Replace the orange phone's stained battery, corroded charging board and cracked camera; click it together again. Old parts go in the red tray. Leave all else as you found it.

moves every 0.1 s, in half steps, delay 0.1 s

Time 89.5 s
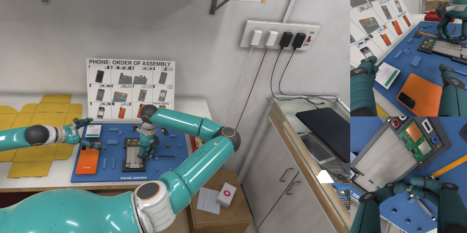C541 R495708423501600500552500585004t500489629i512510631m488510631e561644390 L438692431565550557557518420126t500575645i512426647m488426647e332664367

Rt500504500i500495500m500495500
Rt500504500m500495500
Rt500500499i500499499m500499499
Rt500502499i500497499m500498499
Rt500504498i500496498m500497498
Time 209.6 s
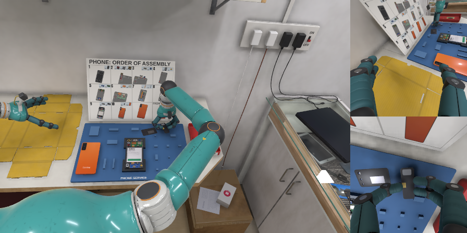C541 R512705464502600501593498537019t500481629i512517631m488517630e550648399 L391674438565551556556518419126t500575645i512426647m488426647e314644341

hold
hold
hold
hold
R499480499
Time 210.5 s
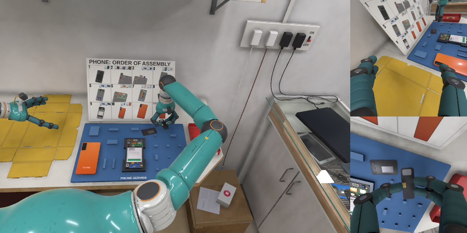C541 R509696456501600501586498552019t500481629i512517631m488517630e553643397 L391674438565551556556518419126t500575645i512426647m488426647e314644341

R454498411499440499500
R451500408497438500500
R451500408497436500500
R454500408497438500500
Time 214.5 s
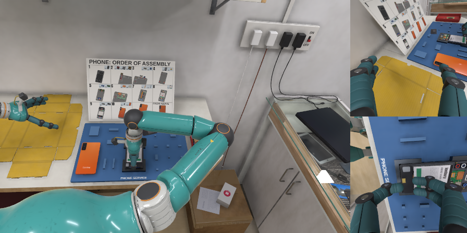C541 R482700407500600501491499600015t500483629i512514630m488515630e556644394 L391674438565551556556518419126t500575645i512426647m488426647e314645341

Rt500500499m500499500
Rt500502499i500497499m500498500
Rt500499500i500499500m500500501
Rt500502500i500498500m500499500
Rt500500501i500501500
Rt500501500i500501500
R500502500
R501514501t500501500
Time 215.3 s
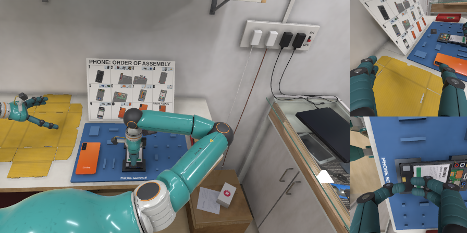C541 R482700407501600501491499600010t500485629i512512630m488513630e556644395 L391674438565551556556518419126t500575645i512426647m488426647e314645341

R501524501
R500522500
R500516500
R500514500
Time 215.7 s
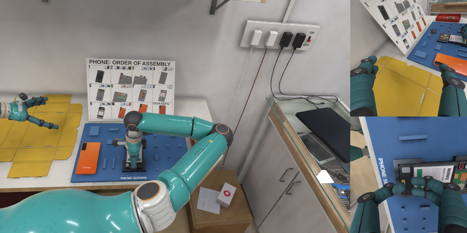C541 R482704407501600501491499600010t500486629i512513630m488513630e556645395 L391674438565551556556518419126t500575645i512426647m488426647e314645341

R500512500
R500510500
R500512500m500500501
R500516500t500500501
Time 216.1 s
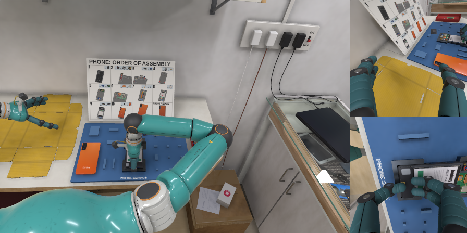C541 R482706407501600501491499600009t500486628i512513630m488513630e556646395 L391674438565551556556518419126t500575645i512426647m488426647e314645341

R500518500i500501501
R500518500t500500502
Rt500500501i500500501m500500501
R500510500t500502500i500499500m500498500
R500502500t500504499i500497499m500497499
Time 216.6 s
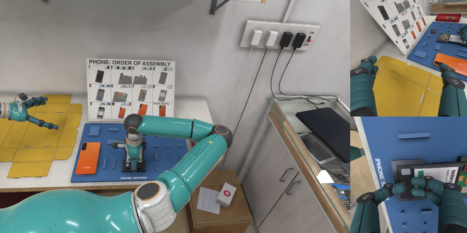C541 R482707407501600501491499600009t500486628i512513629m488513629e556647395 L391674438565551556556518419126t500575645i512426647m488426647e314645341

R500496500
R500488500
R500480500t500497503i500502502m500502502
R500478500t500496503i500503502m500503502
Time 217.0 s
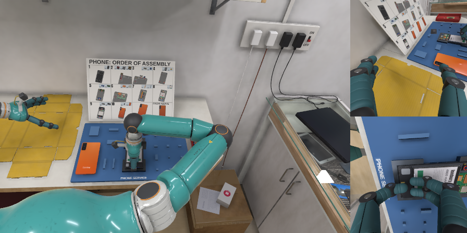C541 R482705407501600501491499600003t500490627i512510629m488510629e556646395 L391674438565551556556518419126t500575645i512426647m488426647e314645341

R500476500
R500476500
R500486500
hold
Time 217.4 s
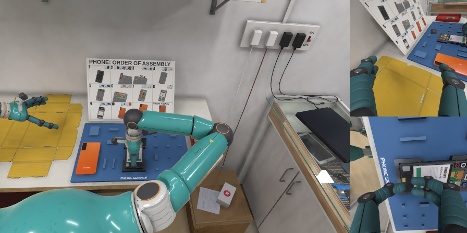C541 R482700407501600501491499600009t500486630i512513630m488513630e556644395 L391674438565551556556518419126t500575645i512426647m488426647e314645341

hold
R500500500
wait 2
R504500518500498500500t500492500i500508500m500508500
R508498540500494500500t500484500i500516500m500516500
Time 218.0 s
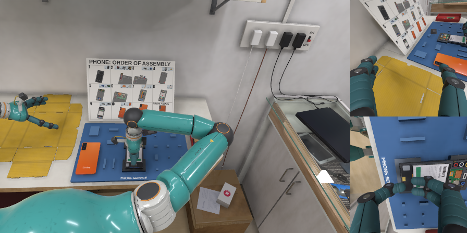C541 R482700407501600501490499600010t500486630i512513630m488513630e556644395 L391674438565551556556518419126t500575645i512426647m488426647e314645341

R513498561500490500500t500483501i500517500m500517500e500496500
R517498576500488500500
R520496588500488500500
R520496593503486500500i500502500m500502500
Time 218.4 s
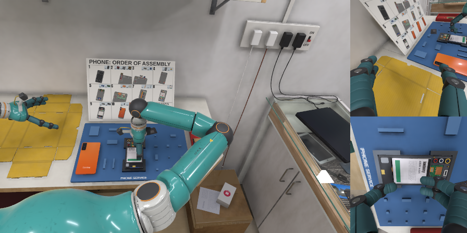C541 R486699424500600500482500598046t500468631i512531631m488531631e555644395 L391674438565551556556518419126t500575645i512426647m488426647e314645341

R520496596503486500500
R520496596501486499500t500501499
R520496593501486499500
R520498591503486500500
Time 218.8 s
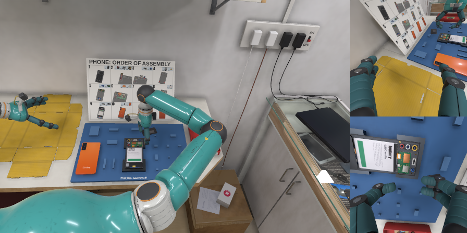C541 R491698445500600500471500596046t500468630i512531631m488531631e549646400 L391674438565551556556518419126t500575645i512426647m488426647e314645341

R515506575503488500500e469502520
R511514557501492499500
R507520538
R504528521
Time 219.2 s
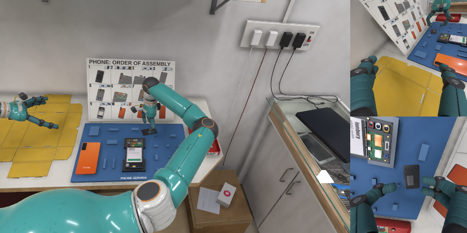C541 R494701458500600500465500594046t500468630i512531631m488531631e543648403 L391674438565551556556518419126t500575645i512426647m488426647e314644341

R503518511
hold
hold
hold
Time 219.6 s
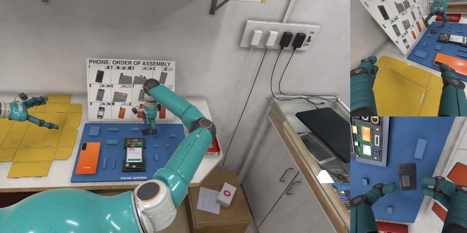C541 R494703460500600501465499594046t500468630i512531631m488531631e543649404 L391674438565551556556518419126t500575645i512426647m488426647e314644341

hold
R497512500501498501500
R497522500501496501500
R500526500
R500522500499498501500
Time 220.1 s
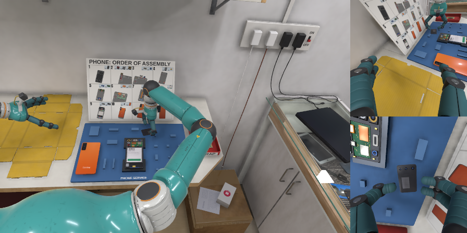C541 R494706460500600501464499593046t500468630i512531631m488531631e543651403 L391674438565551556556518419126t500575645i512426647m488426647e314644341

R499516501
R499512501
R500510500
R500508500
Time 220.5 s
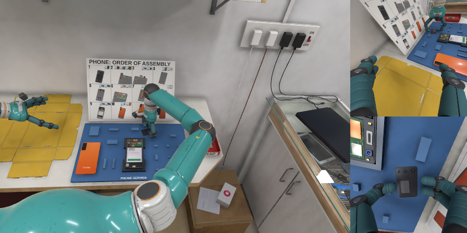C541 R494710460499600501463499593046t500468630i512531631m488531631e543652403 L391674438565551556556518419126t500575645i512426647m488426647e314644341

R500506500
hold
Rt500505500i500496500m500496500
Rt500506500i500495500m500495500
hold
Rt500504500i500495500m500495500
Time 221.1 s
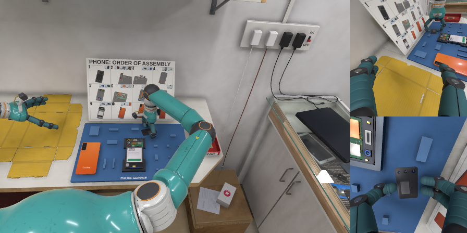C541 R494710460499600501463499593039t500472629i512528631m488528630e543652403 L391674438565551556556518419126t500575645i512426647m488426647e314644341

Ri500495500m500495500
Ri500495500m500495500
Rt500498500i500499500m500499500
Rt500501499i500498499m500498499
Rt500502499
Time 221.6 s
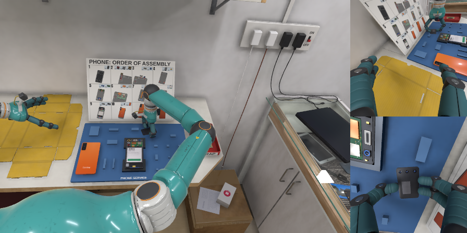C541 R493710460499600501463499593036t500473629i512525630m488525630e543652403 L391674438565551556556518419126t500575645i512426647m488426647e314644341

Rt500503499i500497499m500497499
Rt500503500
R501498499
R501490499
R500482500
R500476500
R500472500
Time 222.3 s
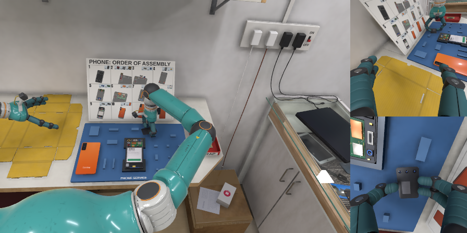C541 R494708460499600501463499593035t500472630i512525630m488525630e543651403 L391674438565551556556518419126t500575645i512426647m488426647e314644341

R500474500
R500484500
hold
hold
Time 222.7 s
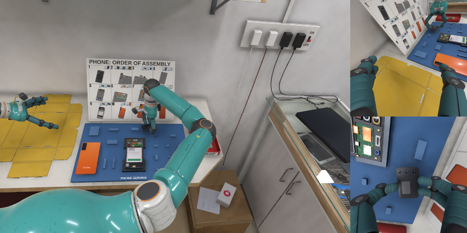C541 R494703460499600501463499593035t500472630i512525630m488525630e543649403 L391674438565551556556518419126t500575645i512426647m488426647e314644341

R500500500
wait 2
R499484499
R494470491
R483474472501510499500
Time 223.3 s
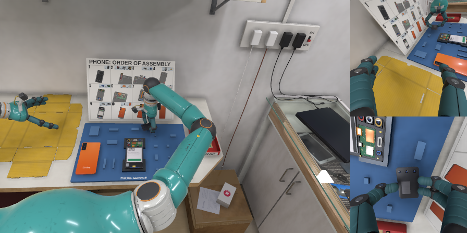C541 R493699459499600501463499593035t500472630i512525630m488525630e543648403 L391674438565551556556518419126t500575645i512426647m488426647e314644341

R469486449501522499500t500504498e513486493
R459494436499528499500e509488494
R456500431497528500500
R461504438499524501500
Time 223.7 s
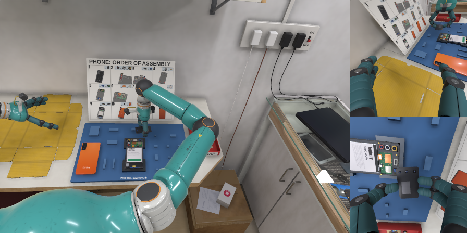C541 R485697446500600502481499598035t500473629i512525631m488525630e545646402 L391674438565550556556518419126t500575645i512426647m488426647e314644341

R469512449497518500500
R477514466497510500500
R486518477
R493512487
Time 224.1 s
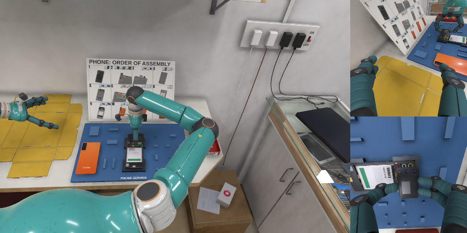C541 R480701438501600500490500599035t500473629i512525631m488525630e545647402 L391674438565551556556518419126t500575645i512426647m488426647e314644341

hold
hold
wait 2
R500512500
R499524499499502501500
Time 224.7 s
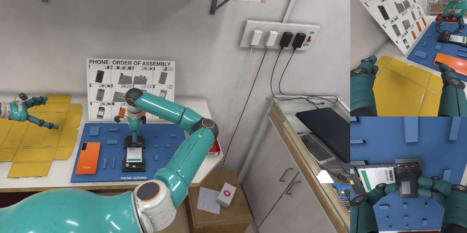C541 R479701437501600500490500599035t500473629i512525631m488525630e545648403 L391674438565551556556518419126t500575645i512426647m488426647e314644341

R499522499
R500514500
R500510500
R499508499t500503499i500498500m500498500
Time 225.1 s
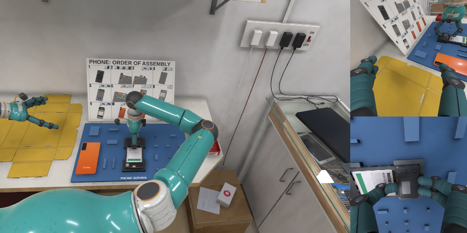C541 R479705437500600500491500600035t500473629i512525631m488525630e545650402 L391674438565551556556518419126t500575645i512426647m488426647e314644341

Rt500501500i500499500m500499500
R500502500t500499500i500501500m500501500
Rt500497500i500502500m500502500
Rt500496500i500504500m500504500
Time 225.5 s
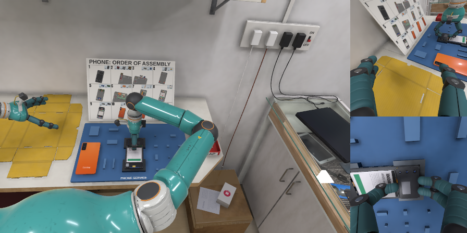C541 R479706437500600500491500600037t500472629i512526631m488526630e545650402 L391674438565551556556518419126t500575645i512426647m488426647e314644341

Rt500496500i500504500m500504500
Ri500504500m500504500
Rt500499500
hold
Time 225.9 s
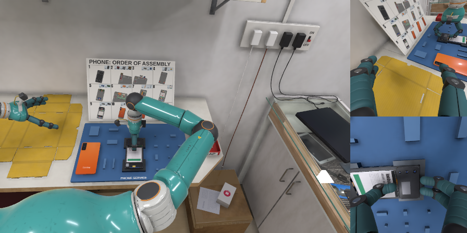C541 R479706437500600500491500600045t500468629i512530631m488530631e545650402 L391674438565551556556518419126t500575645i512426647m488426647e314644341

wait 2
R500492500
R500486500t500506500i500496500m500496500
R500482500t500507500i500489500m500489500
R499482501i500489500m500489500
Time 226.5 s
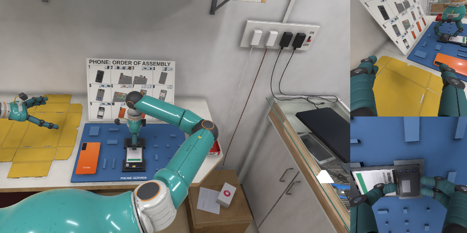C541 R479704437500600500491500600037t500473629i512527631m488527631e545649402 L391674438565551556556518419126t500575645i512426647m488426647e314644341

R500480503503500500500t500503500i500495500m500495500
R500480503t500502500i500497500m500497500
R500488500t500502500
R500496500t500503500
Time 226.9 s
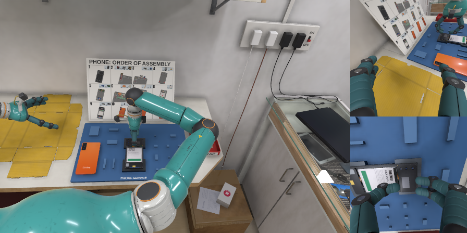C541 R479700438500600501491499600028t500476629i512520631m488520631e545648402 L391674438565551556556518419126t500575645i512426647m488426647e314644341

Rt500499500
Rt500502499i500497499m500497499
Rt500503500i500499500m500499500
Rt500502500i500499500m500499500
Rt500502500i500501500m500501500
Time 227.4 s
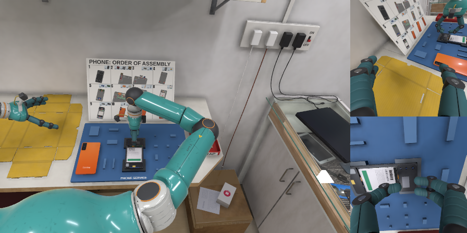C541 R479700438500600501491499600022t500479629i512518630m488518630e545647402 L391674438565551556556518419126t500575645i512426647m488426647e314644341

hold
R500502500m500501500
R500512500
R500522500
R500522500499500499500
R500518500
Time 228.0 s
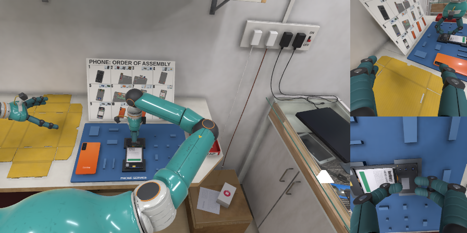C541 R479703438500600501491499600022t500480629i512519630m488519630e545649403 L391674438565551556556518419126t500575645i512426647m488426647e314644341

R500514500
R500510500
R500510500
R500510500e500496500
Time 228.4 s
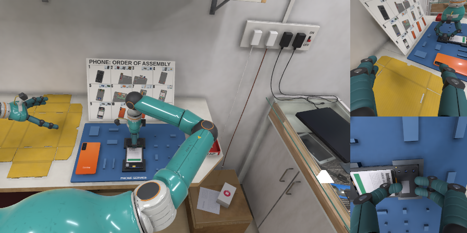C541 R479705438501600500491500600022t500480629i512519630m488519630e545650403 L391674438565551556556518419126t500575645i512426647m488426647e314644341

R500512500
R500514500t500500501m500500501
R500518500i500500501
R500522500
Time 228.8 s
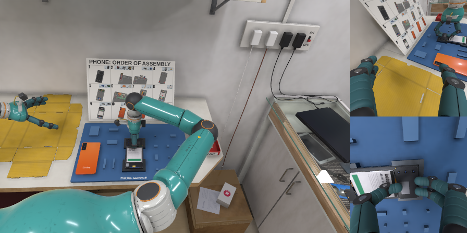C541 R479706438500600501491499600022t500480628i512519630m488519630e545649403 L391674438565551556556518419126t500575645i512426647m488426647e314644341

Rt500500502
Rm500500502
R501512499t500500503i500501502
R501506499
R500500500
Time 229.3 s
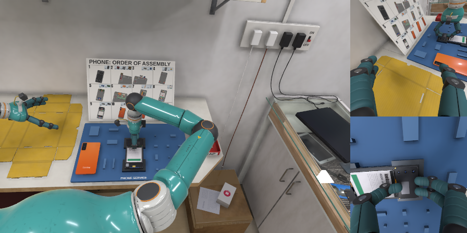C541 R479706438500600501491499600022t500480629i512519630m488519630e545650403 L391674438565551556556518419126t500575645i512426647m488426647e314645341

R500492500
R500484500
R500478500
R500474500t500500499i500499499m500500499
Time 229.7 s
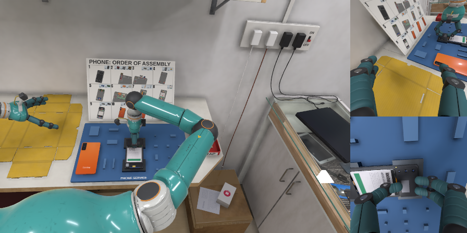C541 R479704438501600500491500600023t500480631i512520631m488519632e545648403 L391674438565551556556518419126t500575645i512426647m488426647e314644341

R500476500
R500486500
R500496500t500500499
hold
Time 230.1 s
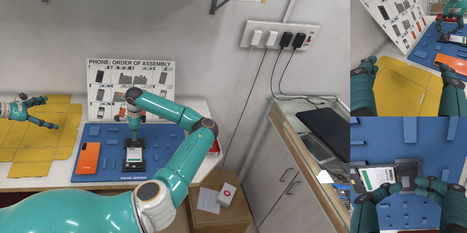C541 R479700438501600500491500600022t500480630i512519631m488519631e544647403 L391674438565551556556518419126t500575645i512426647m488426647e314644341

R500500500
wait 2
R483500491500484500500t500491500i500508500m500508500
R465498482500464500500t500485503i500517505m500517505
R449496472501446499500t500483509i500518510m500518510
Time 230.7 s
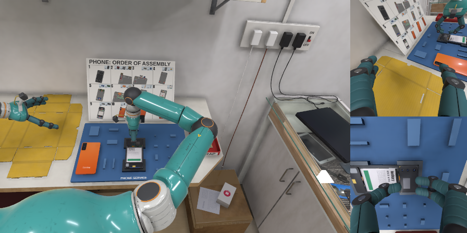C541 R475699436500600500478500597037t500472630i512526632m488526632e542647404 L391674438565551556556518419126t500575645i512426647m488426647e314644341

R439494467501434499500t500488509i500513509m500513509
R432494463500428500500
R431494462499424501500i500502501e448498521
R429494460499424501500
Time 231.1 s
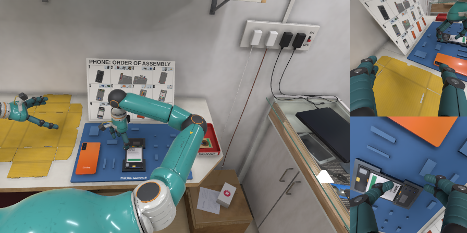C541 R463698429501600501436500577061t500461639i512539641m488539641e535648407 L391674438565551556556518419126t500575645i512426647m488426647e314644341

R428492462500424500500
R429494463500424500500
R429494463500424500500t500499500
R435496463500428500500
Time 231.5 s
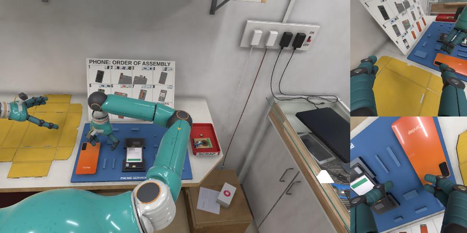C541 R447697421500600500404500528062t500460640i512539641m488539641e522648412 L391674438565551556556518419126t500575645i512426647m488426647e314644341

R439498467499436501500
R453506476499460501500
R469510483500486500500
R484508490
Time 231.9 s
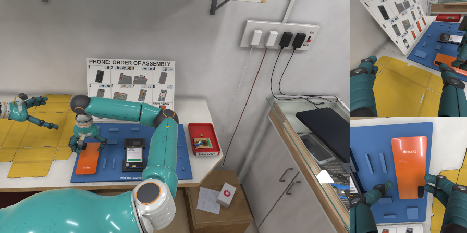C541 R435698414500600500401500490063t500459640i512539641m488539641e508650413 L391674438565551556556518419126t500575645i512426647m488426647e314644341

hold
hold
hold
hold
R500512500e503500500
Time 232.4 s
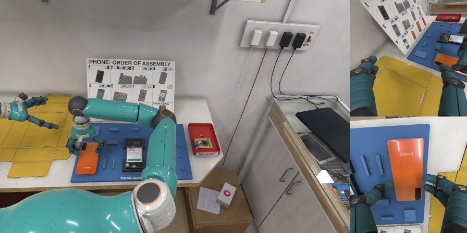C541 R434698414500600500400500490063t500459640i512539641m488539641e508650414 L391674438565551556556518419126t500575645i512426647m488426647e314644341

R500526500
R503528500
R501522499
R500516500
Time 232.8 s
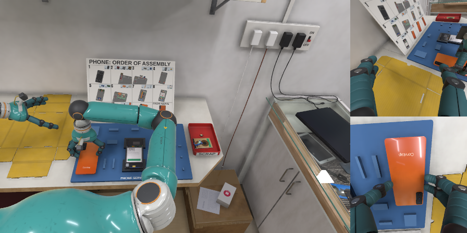C541 R434703414500600500400500490063t500459640i512539641m488539641e508652413 L391674438565551556556518419126t500575645i512426647m488426647e314645341

R500512500
R500512500
R500512500
R500512500
